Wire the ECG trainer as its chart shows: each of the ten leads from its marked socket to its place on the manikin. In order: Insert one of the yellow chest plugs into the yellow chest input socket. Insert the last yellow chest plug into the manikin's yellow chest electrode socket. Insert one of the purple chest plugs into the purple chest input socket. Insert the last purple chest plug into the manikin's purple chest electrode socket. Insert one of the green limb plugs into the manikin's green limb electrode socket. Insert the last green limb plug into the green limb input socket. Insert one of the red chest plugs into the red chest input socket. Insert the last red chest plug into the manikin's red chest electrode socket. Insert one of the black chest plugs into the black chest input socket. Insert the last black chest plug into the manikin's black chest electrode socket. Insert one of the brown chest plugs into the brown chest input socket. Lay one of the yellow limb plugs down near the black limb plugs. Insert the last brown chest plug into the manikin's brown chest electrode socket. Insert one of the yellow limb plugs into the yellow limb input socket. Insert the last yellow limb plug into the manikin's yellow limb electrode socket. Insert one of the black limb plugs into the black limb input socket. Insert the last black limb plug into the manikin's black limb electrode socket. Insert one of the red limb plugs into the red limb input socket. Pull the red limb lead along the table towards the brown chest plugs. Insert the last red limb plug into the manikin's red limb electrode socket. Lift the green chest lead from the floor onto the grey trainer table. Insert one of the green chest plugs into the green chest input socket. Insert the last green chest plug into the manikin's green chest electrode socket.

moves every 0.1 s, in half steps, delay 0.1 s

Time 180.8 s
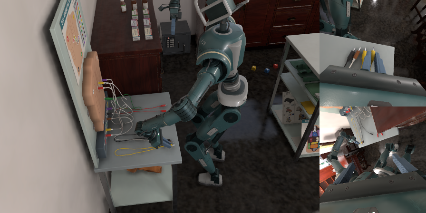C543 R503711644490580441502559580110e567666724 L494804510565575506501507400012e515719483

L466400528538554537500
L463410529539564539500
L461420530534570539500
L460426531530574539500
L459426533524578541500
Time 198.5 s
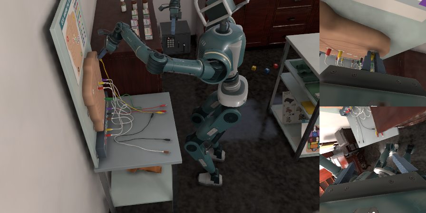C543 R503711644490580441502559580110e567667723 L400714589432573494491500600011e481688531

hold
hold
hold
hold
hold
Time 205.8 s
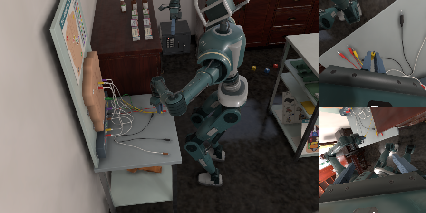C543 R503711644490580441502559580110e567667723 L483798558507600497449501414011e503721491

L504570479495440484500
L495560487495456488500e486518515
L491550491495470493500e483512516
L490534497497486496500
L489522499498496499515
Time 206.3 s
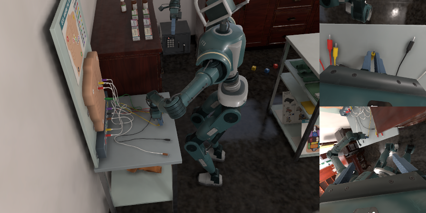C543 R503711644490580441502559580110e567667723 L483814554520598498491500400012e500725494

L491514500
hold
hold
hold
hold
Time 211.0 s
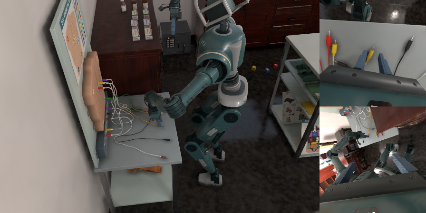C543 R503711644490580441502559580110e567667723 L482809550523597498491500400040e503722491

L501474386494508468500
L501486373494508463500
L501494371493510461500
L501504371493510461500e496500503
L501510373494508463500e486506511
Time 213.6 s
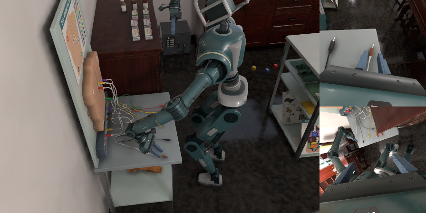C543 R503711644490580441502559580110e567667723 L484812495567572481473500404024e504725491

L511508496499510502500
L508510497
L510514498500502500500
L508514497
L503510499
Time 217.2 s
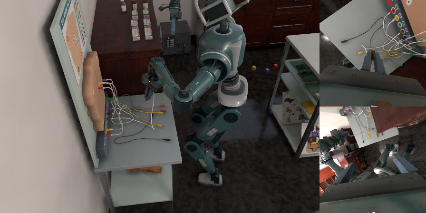C543 R503711644490580441502559580110e567667723 L462757554464593488438486577011e506709489

L423472569472566533500
L415476567471560530500
L400482557472552529500
L390486546476538526500
L378492531486524520500e464496540
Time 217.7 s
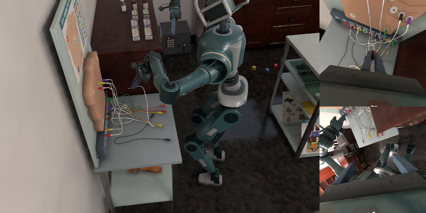C543 R503711644490580441502559580110e567667723 L438751570437577492486498599011e493706501

L375496514494510513500e470496539
L384500500e474500534
L403502492e479506530
L433500491e485504522
L460500491e491502513
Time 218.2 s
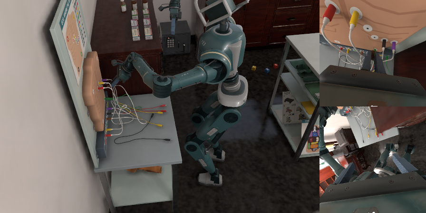C543 R503711644490580441502559580110e567667723 L411751572432573493491501600011e486706510

L482500496e498498504
hold
hold
hold
hold
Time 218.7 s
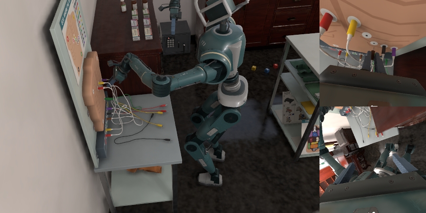C543 R503711644490580441502559580110e567667723 L409751571432573494491500600011e486706511

hold
L496500498
L492500498
L488500496
L488500496
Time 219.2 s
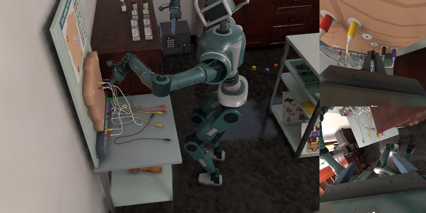C543 R503711644490580441502559580110e567667723 L408751571432573494491500600011e485706511

L490500497
L489500499
L489500499
L489500499
L487500498
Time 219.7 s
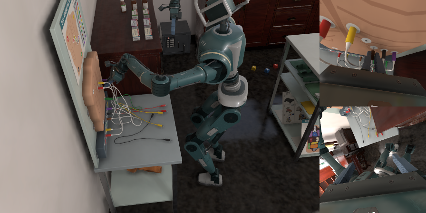C543 R503711644490580441502559580110e567667723 L405751571433574494491500600011e485706512

L486500497
L484500496
L486500497
L481500497501498503500
L479500496
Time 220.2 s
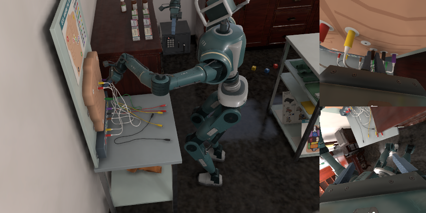C543 R504711644490580441502559580110e567667723 L403751571433574494490500600011e484706513

L476500495
L479500496
L478500496
hold
L482500496
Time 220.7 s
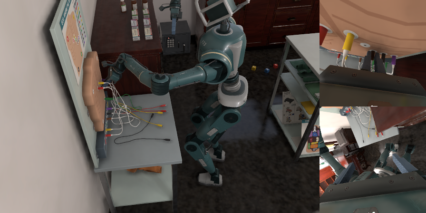C543 R504711644490580441502559580110e567667723 L402751571434575494490500600011e484706514

L488500496
L495500497
L499500497
L501500498
L503500499
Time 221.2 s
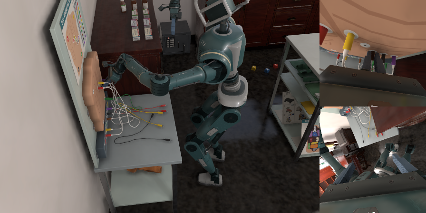C543 R503711644490580441502559580110e567667723 L402751571432573494490500600011e484707513

hold
hold
L503500499500500500510
L503500499500500500508
hold
hold
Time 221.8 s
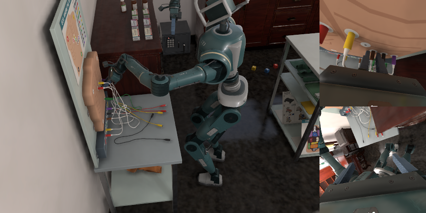C543 R503711644490580441502559580110e567667723 L403751570432573494490500600019e484707513

L500498500
L508486502
L519472503
L545472504
L571482506
L602492510501500498500
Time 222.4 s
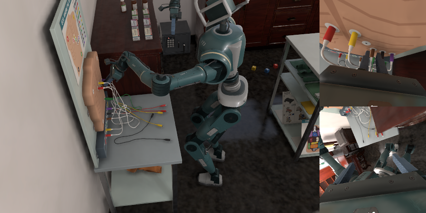C543 R503711644490580441502559580110e567667723 L409746571432573494490500600019e487705509

L625500513502498496500e525490468
L634514509507488490500
L630528504516476481500
L619544499525460472500
L606554493532444467500
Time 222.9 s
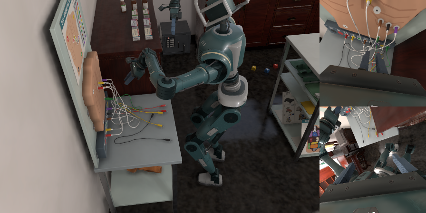C543 R503711644490580441502559580110e567667723 L441749573439579492479493597019e491705503

L590560489535430466500
L579562485533424465500e502518496
L569564483527420464500e501516498
L559562480521416466500
L553562479514412467500
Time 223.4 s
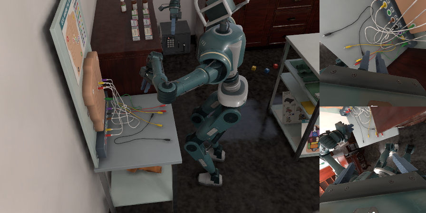C543 R503711644490580441502559580110e567667723 L463764569472595487421485560019e492710502

L550562480508410466500
L544562479500408469500
L539562479493408470521
L533560478486412471500e493524510
L529560478480414472500e492522512
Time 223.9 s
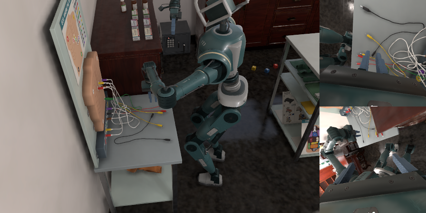C543 R503711644490580441502559580110e567667723 L475780563514597482402510480025e491718502

L523560480471414472500e485522522
L519562480464416473500e482528527
L509568482460422473500
L502572483457428474500
L494572486461446479500
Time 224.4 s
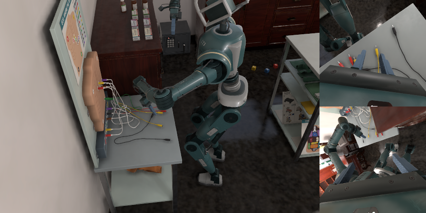C543 R503711644490580441502559580110e567667723 L479797558552583479447512416040e486727510

L489568490471466481500
L487552494485482490500
L490536497493494496500
L492518498
L498508499
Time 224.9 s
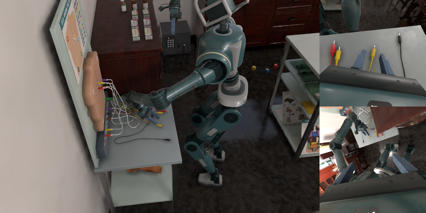C543 R503711644490580441502559580110e567667723 L477811557566572477468500405040e483735519

L498502499502500501500
L500500500
L500498500500500500479
L507500495500502500500
L516504490500506500500
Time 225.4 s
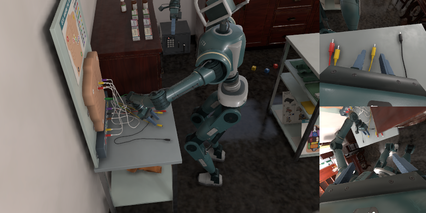C543 R503711644490580441502559580110e567667723 L477811556566572478468500405033e484735518

L516506490
L512508495502504501500
L509512496
L509518496
L506520496
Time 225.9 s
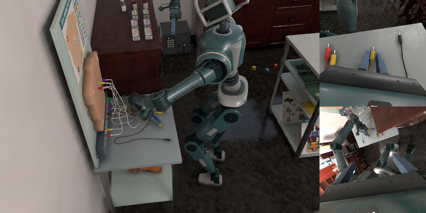C543 R503711644490580441502559580110e567667723 L480814554565572476465501407019e485736516

L503518499
L500510500
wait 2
L500504500
L500506500
hold
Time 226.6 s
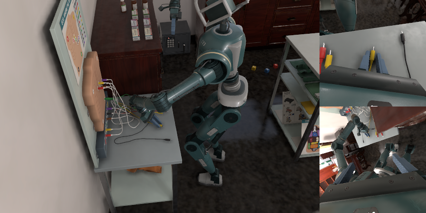C543 R503711644490580441502559580110e567667723 L481817554565572476465501406019e485737517

hold
L500506500500500500481
hold
hold
hold
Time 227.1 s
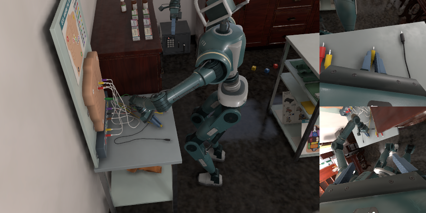C543 R503711644490580441502559580110e567667723 L481817554565572476465500406011e485737517

L501502503
L498482504
L490456506504502502500e496470491
L473426513513512506500
L456410521521524511500
L445418531532542516500
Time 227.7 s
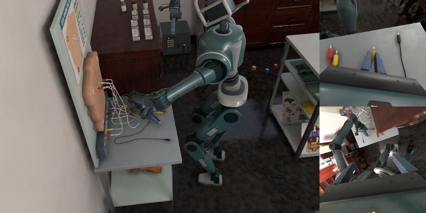C543 R503711644490580441502559580110e567667723 L477806556561576477459505409011e484729515

L440434535539558520500
L440452540542572523500
L444466541540578527500
L450478542533584528500e497480501
L454486544528588529500e496480503
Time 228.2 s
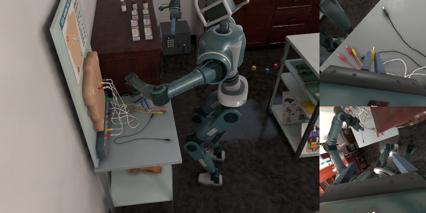C543 R503711644490580441502559580110e567667723 L462792566531593479414518453011e483722515

L460492545519590529500e495484506
L463498544512592530500e496488504
L464502545505592531500
L464506545497592532500
L466510546490590533500
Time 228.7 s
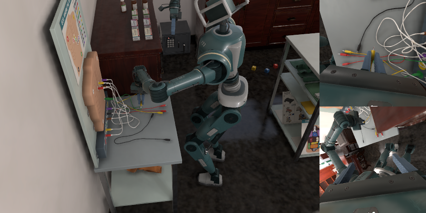C543 R503711644490580441502559580110e567668723 L451791579484598485410492542011e481720517

L466514546483590534500
L463520544474586534500
L454524542469580536500e483502543
L440528540465574539500e482502549
L425532534464564536500e483506552
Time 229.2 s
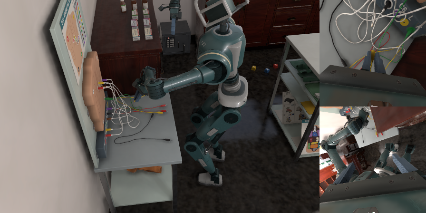C543 R503711644490580441502559580110e567666723 L439796590445583491469490594011e478720527

L401534520473542527500
L385528507486522515500
L386518497496508509500
L402508491
L430502492
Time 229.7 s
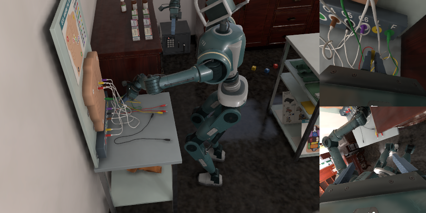C543 R503711644490580441502559580110e567667723 L415803593432573494491500600011e475724537

L458500495
L482500496
hold
hold
L498500499
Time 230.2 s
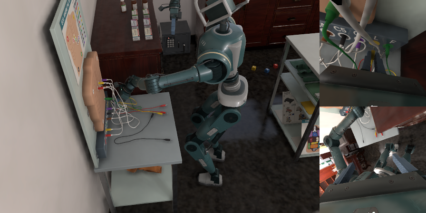C543 R503711644490580441502559580110e567667723 L407803593432573494490499600011e475725538

hold
hold
hold
L496500498498500499500
L492502498
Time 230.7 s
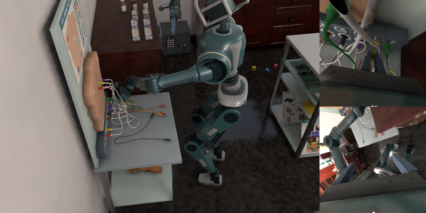C543 R503711644490580441502559580110e567667723 L407803592432573494490500600011e475725538

L489502499
L489504499
L489502499
L490500497
L489500499
